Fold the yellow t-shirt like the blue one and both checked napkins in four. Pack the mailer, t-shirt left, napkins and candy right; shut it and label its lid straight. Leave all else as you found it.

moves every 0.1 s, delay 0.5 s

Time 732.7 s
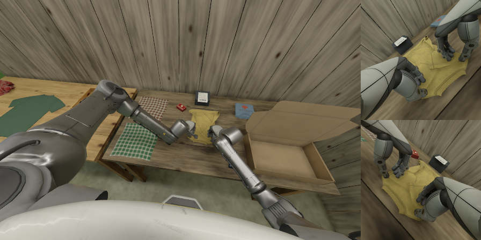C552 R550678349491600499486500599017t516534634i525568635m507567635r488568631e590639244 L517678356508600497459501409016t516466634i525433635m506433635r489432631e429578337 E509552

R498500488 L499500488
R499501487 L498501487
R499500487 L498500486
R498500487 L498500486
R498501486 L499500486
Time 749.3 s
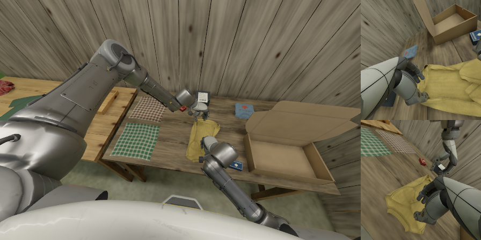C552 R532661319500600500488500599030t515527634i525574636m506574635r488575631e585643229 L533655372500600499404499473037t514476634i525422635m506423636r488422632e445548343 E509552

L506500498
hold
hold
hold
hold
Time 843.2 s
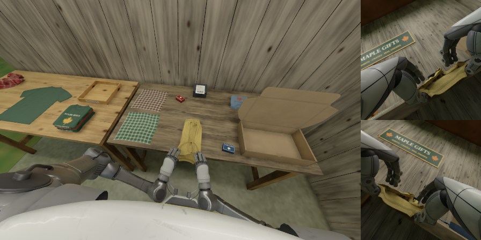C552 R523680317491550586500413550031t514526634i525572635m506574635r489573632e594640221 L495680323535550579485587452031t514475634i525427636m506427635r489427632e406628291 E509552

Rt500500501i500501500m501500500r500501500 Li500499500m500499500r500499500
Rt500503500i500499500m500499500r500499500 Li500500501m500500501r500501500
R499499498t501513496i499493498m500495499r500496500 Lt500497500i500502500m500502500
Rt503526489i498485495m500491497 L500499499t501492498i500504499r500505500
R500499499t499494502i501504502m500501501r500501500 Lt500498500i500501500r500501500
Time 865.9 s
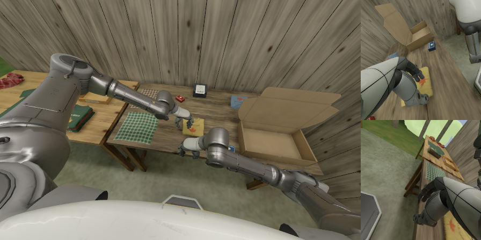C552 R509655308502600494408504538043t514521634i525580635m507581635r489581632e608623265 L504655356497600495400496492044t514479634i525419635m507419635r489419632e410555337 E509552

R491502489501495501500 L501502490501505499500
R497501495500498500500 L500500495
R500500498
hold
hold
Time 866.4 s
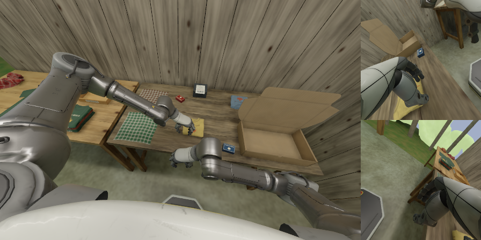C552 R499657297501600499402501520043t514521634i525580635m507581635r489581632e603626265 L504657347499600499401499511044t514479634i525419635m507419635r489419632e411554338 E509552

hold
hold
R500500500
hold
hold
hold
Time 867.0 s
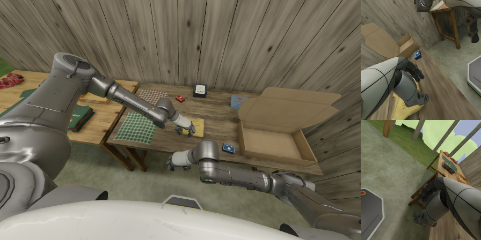C552 R497658294500600500401500515043t514521634i525580635m507581635r489581632e602627265 L504658344500600500401500515044t514479634i525419635m507419635r489419632e411554338 E509552

B501503500
B505510500
B510519500
B515528500
B519536500
B523543500
B526549500
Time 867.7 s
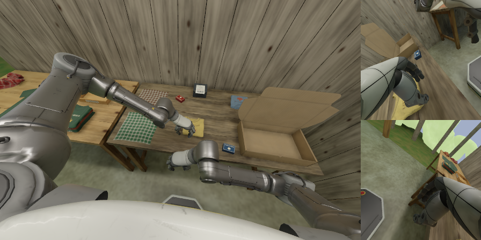C552 R497658295500600500401500515043t514521634i525580635m507581635r489581632e602627265 L504658345500600500401500515044t514479634i525419635m507419635r489419632e411554338 E509552

B528554500
B530557500
B531559500
B532560500
B531560500
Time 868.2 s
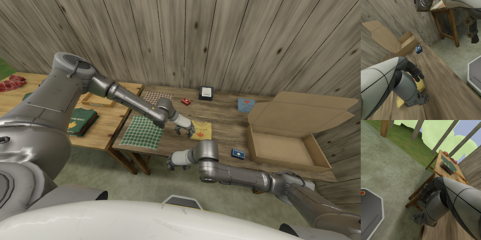C552 R496658295500600500401500515043t514521634i525580635m507581635r489581632e601627266 L504658345500600500401500515044t514479634i525419635m507419635r489419632e411554338 E509552

B530558500
B528554500
B526549500
B522543500
B519536500
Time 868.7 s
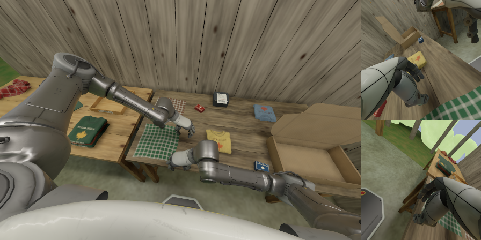C552 R497658295500600500401500515043t514521634i525580635m507581635r489581632e602627265 L504658345500600500401500515044t514479634i525419635m507419635r489419632e411554338 E509552

B515528500
B510519500
B505510500
hold
hold
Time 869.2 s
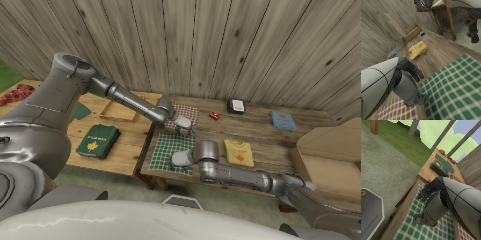C552 R497658294500600500401500515043t514521634i525580635m507581635r489581632e603627264 L505658344500600500401501515044t514479634i525419635m507419635r489419632e412554337 E509552

hold
hold
L499500500
hold
hold
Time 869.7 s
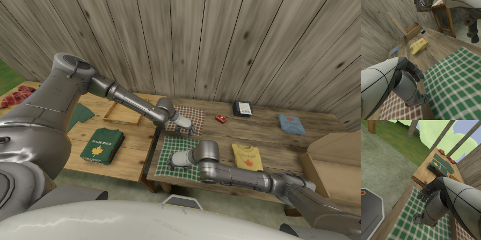C552 R497658294500600500401500515043t514521634i525580635m507581635r489581632e603627264 L505658344500600500401500515044t514479634i525419635m507419635r489419632e412555337 E509552

hold
R499505499i500499500m500499500r500499500 L499505498
R498511499t500501500i500498500m500498500r500498499 L498511499t500498500i500502500m500502500r500501499
R497515499t500504500i499497500 L497515499t500496500
R496516500t500501500i500499500r500498500 L497517498t501490499i500505499m500503499r500502500
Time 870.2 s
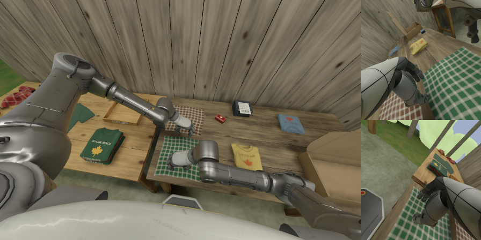C552 R497658294500600500401500515043t514521634i525580635m507581635r489581632e602627265 L505658344500600500401500515044t514479634i525419635m507419635r489419632e411554337 E509552

R497518499t500502500i500498500m500499500 L497518498t500499500i500501500m500501500
R497518499i500499500m500498500 L497518499t500496500i500503500m500502500r500502500
R498517499t500503500i500498500r500499500 L498517499t499503501i500500501m500501501
R498516499t500508499i500495499m500497499 L498516499t500498500i500501500m500501500
R499515499t500500501i500501500m500499500 L499515498t500502500i500499500
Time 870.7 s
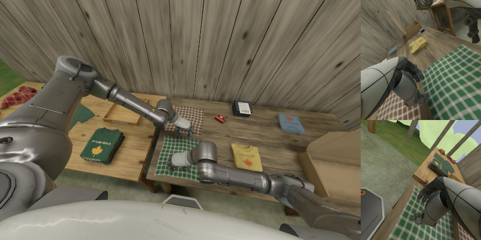C552 R496662295500600500401500515040t514523634i525578635m507579635r489579631e601628264 L504662345500600500401500515040t514477634i525421635m507421635r489420631e411557337 E509552

R500513499t500498500i500502500 L500513498
R500511499m500501500 L500510498
R500508499 L500508499t500501500
R500506499t500499500 L500506499
R500505499 L500505499
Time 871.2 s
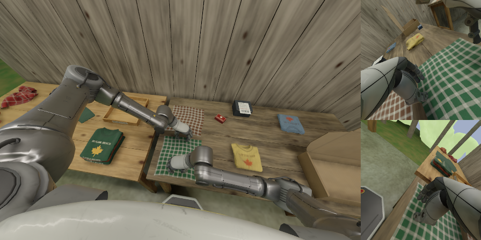C552 R495672295500600500401500515033t515527634i525575635m507576635r489578631e600630261 L502672345500600500401500515034t515474634i525424636m507423636r489422631e413564337 E509552

hold
R500500499
hold
hold
hold
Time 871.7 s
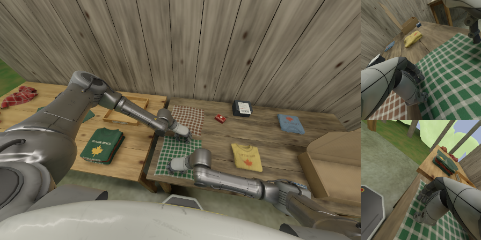C552 R494678295500600500401500515036t514525634i525577635m507577635r489578631e599631259 L502678345500600500401500515036t514475634i525423635m507423635r489422631e414569336 E509552

hold
R500500499 L501500498
R500502499 L501501498
R500502499 L500502498
R500502499 L500502498
R500502499 L500502498
R501502499 L500501499
L500502499
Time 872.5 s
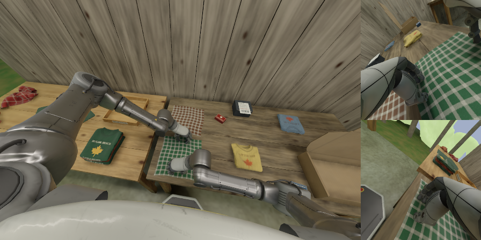C552 R494679295500600500401500515036t514525634i525577635m507577635r489578631e599631258 L502679345500600500401500515036t514475634i525423635m507423635r489422631e414569336 E509552

Rt500501500i500499500m500499500r500498500 Lt500499500i500501500m500502500r500501500
Rt500505500i500498500r500496500 Lt500495500i500502500m500501500r500505500
R500503499t501517496i499492498m500496499r500495500 Lt501484497i499508499m500504499r500506500
Rt503528492i499485497m500492498r500496500 Lt502474493i499513497m499507498
R501502499t503530488i498483495m499490497r500497500 Lt502473491i499515496m499509498r500504500
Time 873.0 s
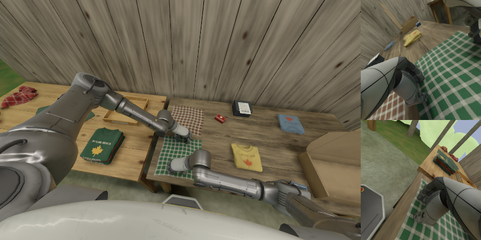C552 R494680295500600500401500515036t514525634i525577635m507577635r489578631e599632258 L502680345500600500401500515036t514475634i525423635m507423635r489422631e415570337 E509552

Rt501519493i499488497m499492499r500496500 Lt500486495r500504500
R500500499t499504499i500495499m500496500r500495500 Lt496521506i501491503m501496502r500498500
R500499499t498501501i500496500m500499501r500495500 L500499498t496523507m501492503
Rt498502500i500494499m500498500r500496500 Lt497517505i501489503m501491504
Rt499504500m500497500r500496500 Lt499507502i501492502
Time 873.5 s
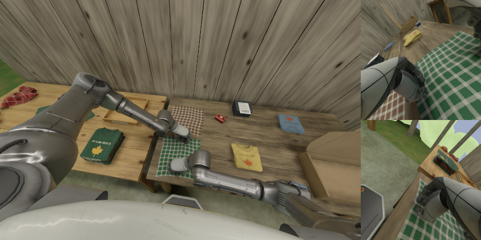C552 R494680295500600500401500515005t518546629i524565633m507570633r489572631e599632258 L502680345500600500401500515008t518456630i524434633m506430634r489429631e415570337 E509552

Rt499505499i499493498m500497500r500497500 Lt499505501m500496502
Rt499506498i499493498r500497500 Lt499505501i500495501
Rt499503500i499494499 Lt499506501
R500501499t500512495i499489496m500495498r500498500 Lt500498500i500502500m500503500r500503500
Rt502523488i498482493m500491497 Li500505500m500505500r500505500
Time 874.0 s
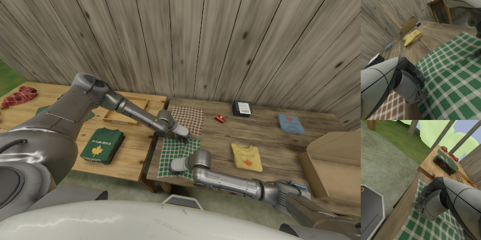C552 R494680295500600500401500515000t519549629i524563634m506564633r489565631e599632258 L502680345500600500401500515024t516468634i525429635m507428635r489427631e415570337 E509552

R500502499t502525487i497481492m500491497r500498500
Rt502525487i497481492m500492497 Lt501486496i499507498m500504498r500505500
Rt502526486i497480491m500491496r500498500 Lt503472490i498514495m499507497r500504500
Rt503526486i497479491 Lt503471488i498515494m499508497
Rt503526486m499491496r500498500 Lt501484493i499509497m500505498r500502500
Rt503526485i498478491 L500500499t499495499i500505499m500502500r500503500
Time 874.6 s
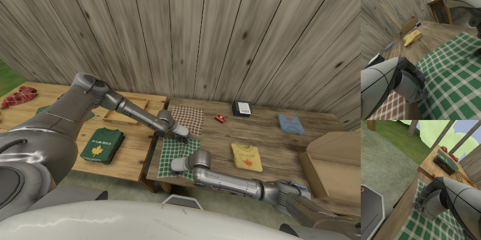C552 R494680295500600500401500515000t519549630i525563634m506561634r489561632e599632258 L502680345500600500401500515021t515468634i525431635m507431636r489431631e415570337 E509552

Rt503527485i501477491 L501502499t498501501i500503500m500499501
R501502500t503527485m500493497 Lt497517506i501493503m500493503r500496500
R501502499t503527485i499477490r500499500 Lt498512505i501493503m500495503r500497500
Rt503526485i494480491m500491496r500498500 L499502499t498510503i501494503
Rt503526485 Lt499505502i501498502m500501501r500502500
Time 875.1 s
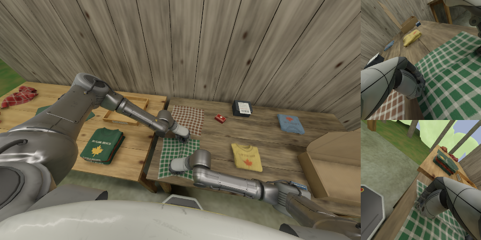C552 R494680295500600500401500515000t519550630i520564635m506558633r489558632e599632258 L502680345500600500401500515000t519448628i524439633m506440632r489436631e415570336 E509552

Rt503526485i492483492m499490496 Lt500496499i500501500r500505500
R501502499t503527485 L499503498t501487496i499504498m500502499r500505500
Rt503527485i493482492r500499500 L499502498t501485496i499505498m500503499r500504500
Rt503526485i494481491 L499502499t501484493i499508497m500504498
Rt503527485m500489495 Lt501482491i499511496m500505498
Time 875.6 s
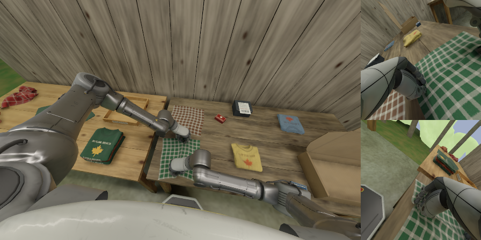C552 R494680295500600500401500515000t519551630i529558634m507559634r489556632e599632258 L503680345501600500401501515005t517459633i524439635m506436635r489435631e415570337 E509552

R500499499500500500500t503527484i493481491r500499500 L500499499t498509503i501497502m500498502r500498500
Rt503526484i499477489 Lt498508503i500497501m500496502r500499500
Rt503527484 Lt499496499i499503499m500499501r500502500
Rt503527484i495477489 Lt502482493i499509496m500505498r500503500
Rt503527484 Lt502479491i498511496m500506498r500503500
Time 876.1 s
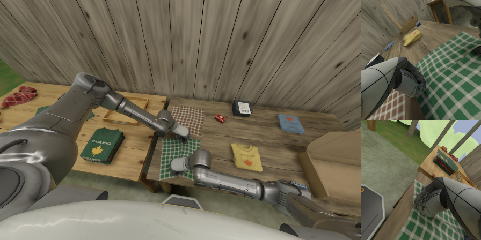C552 R494680295500600500401500515000t519553630i525560635m506558634r489555632e599632258 L502680345501600500401501515000t519450631i524440634m506441633r489440631e415570337 E509552

R500501499t503527484 Lt498509502i500499501m500499501r500499500
Rt503527484 Lr500496500
Rt503527484 Lt499506503i501498501m500498502r500502500
Rt503527484 L500497498t500499502i501502501m500503501r500505500
Rt503527484 L499495498t500497501i500503501
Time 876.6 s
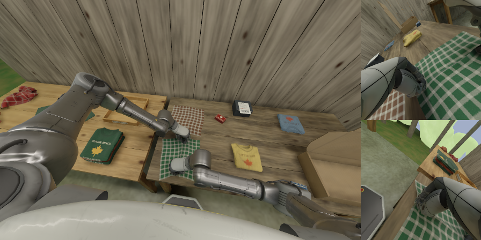C552 R494679295499600500401500515000t519553630i525561635m506557634r489554632e599631258 L502680345500600500401500515000t519450632i525440634m506442634r489442631e415570336 E509552

Rt503527484 L499494498t501494500i500506500m500505500r500505500
Rt503527484 L499493498t500498500i500502500m501500500r500497500
Rt503527484 L499495498t499505499i500497499m500496499r500493500
Rt503527484 L499497498t500500499i499502499m500501499r500498500
Rt503527484 L499499498t500502499i500499499m500499500r500498500
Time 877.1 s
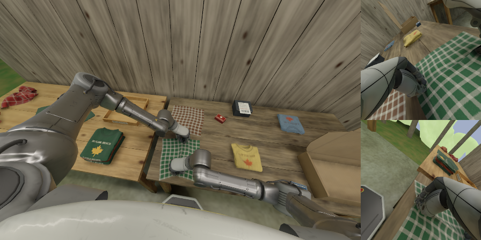C552 R494679295499600499401499515000t519553630i526561635m506557634r489554632e599631258 L502679345500600500401500515000t517456635i525440636m506442636r489444631e415570336 E509552

Rt503527484 L499499498t500502500i500499500m500499501r500499500
Rt503527484 L498499498t499506500i500495500m500494500r500495500
Rt503527484 L498499498t500502500i500499500m500498500r500499500
Rt503527484 L498500498t499503500i500497500m500497500r500497500
Rt503527484 L498500498t500501500i500499500m500499500
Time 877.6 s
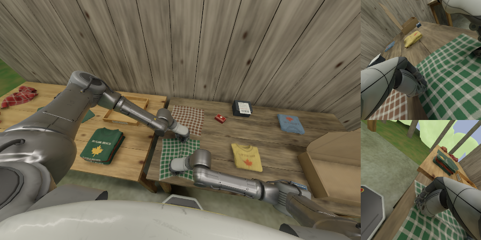C552 R494679295499600499401500515000t519553630i526561635m506557634r489554632e599632258 L502677345500600500401500515000t517456635i525442636m506443635r489442632e413568336 E509552

Rt503527484 L498499498t499504500i500495500m500495500r500495500
Rt503527484 L498499498t500501500i500499500m500499500r500499500
Rt503527484 Lt499504500i500496500m500497500r500497500
Rt503527484 L499500498t499506500i500494500m500494500r500494500
Rt503527484 Lt499509500i500491500m500491500r500491500
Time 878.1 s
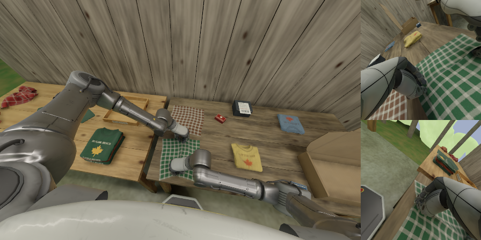C552 R494679295499600499401500515000t519553630i526561635m506557634r489554632e599631258 L501677344500600500401500515006t517461634i525439635m507438635r489438631e412568336 E509552

Rt503527484 Lt498510500i500490500m500490500r500490500
Rt503527484 Lt499509500i500491500m500491500r500491500
Rt503527484
Rt503527484
Rt503527484
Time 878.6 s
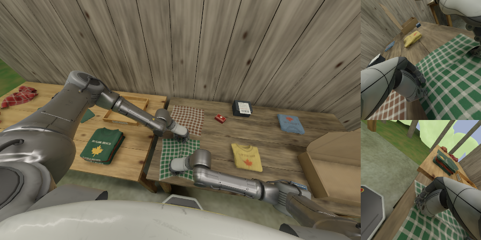C552 R494679295499600499401500515000t519553630i526561635m506557634r489554632e599631258 L500677344500600500401500515019t516467634i525432635m507432635r489431631e412568336 E509552

Rt503527484
Rt503527484
Rt503527484 L500500498t500502500i500498500m500498500r500498500
Rt503527484 L500501498
Rt503527484 L500503498
Rt503527484 L501504499
Rt503527484 L501503499
Rt503527484
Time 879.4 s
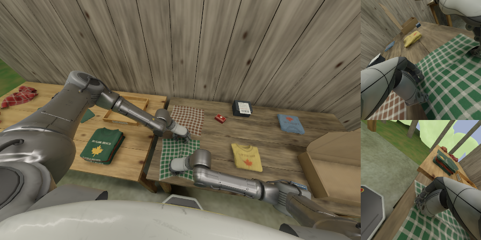C552 R494679295499600499401500515000t519553630i526561635m506557634r489554632e599631258 L500677344500600500401500515040t514477634i525421635m507421635r489420631e412568336 E509552

Rt503527484
Rt503527484
Rt503527484
Rt503527484 L500500498
Rt503527484 L500501498
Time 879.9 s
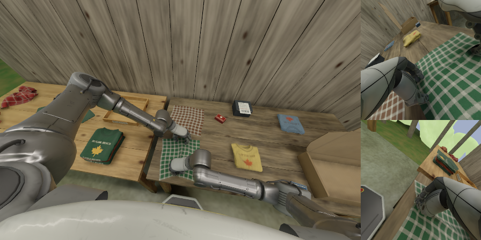C552 R494679295499600499401500515000t519553630i526561635m506557634r489554632e599631258 L500679344500600500401500515043t514479634i525419635m507419635r489419631e412569336 E509552

Rt503527484 L500501499
Rt503527484 L500501499
Rt503527484
Rt503527484 L500501498t500501500
Rt503527484 L500502498
Rt503527484
Rt503527484
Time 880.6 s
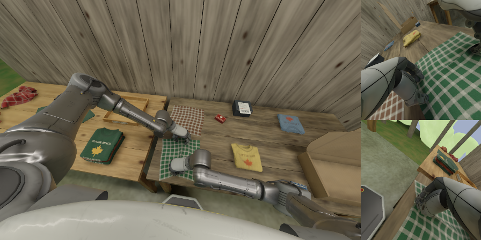C552 R494679295499600499401500515000t519553630i526561635m506557634r489554632e599631258 L500680344500600500401500515043t514479634i525419635m507419635r489419631e412570336 E509552

Rt503527484 Li500499500
Rt503527484
Rt503527484 Lt500499499i500501500m500501500r500502500
Rt503527484 Lt500495499i500502500r500504500
Rt503527484 Lt501488498i499506499m500503499r500505500
Rt503527484 L499502499t501482497i499509499m500505499r500504500
Rt503527484 L499502499t501482496i499511498m500506499r500503500
Rt503527484 L499502499t500489498m500505500r500504500
Rt503527484 Lt498513503i501495502m500499501r500499500
Rt503527484 Li501491503m500497502
Rt503527484 L500502498i501490503m500496502r500497500
